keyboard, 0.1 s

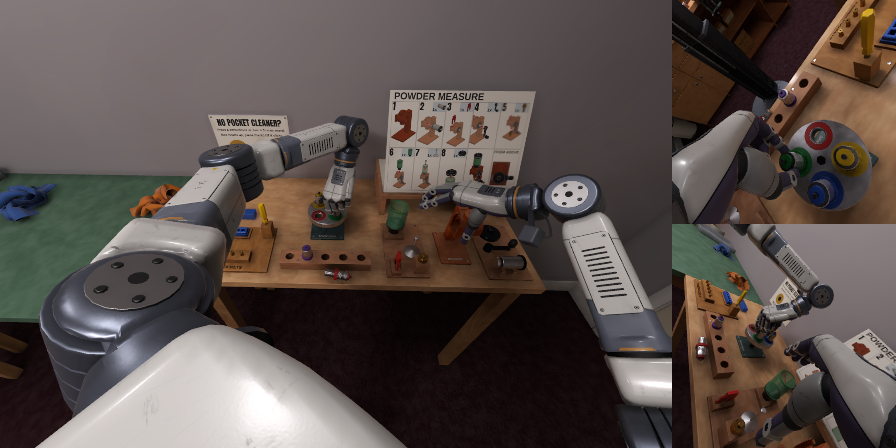R 242 429 412, -26 94 22, -71 -34 62, 96, tips 15 -12 123, 21 106 124, 4 106 125, -13 107 122, -28 104 102. L 0 542 579, 8 98 18, 37 -20 91, 11, tips 16 -29 124, 16 -65 125, 7 -45 63, -10 -43 56, -22 -42 51. Base. Head 42 47. Camera 1485, 0 73 68, 100 0 0

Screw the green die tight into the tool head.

L> q1 x11 thumb 0 8 3 index -1 -7 3
